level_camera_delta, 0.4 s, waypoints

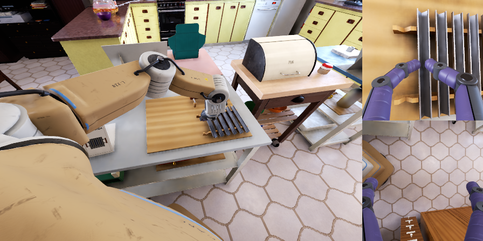R 440 179 -101, 14 90 41, 97 -21 12, 126, tips 0 -74 146, 0 74 147. L 143 544 492, 10 86 49, 96 -22 19, 5, tips 0 11 146, 0 -11 146. Base. Head 34 49. Camera 612, 0 75 66, 100 0 0

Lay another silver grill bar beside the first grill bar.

R500500500500500500500 L498530500500501499501t500500500i500500500 B500500500
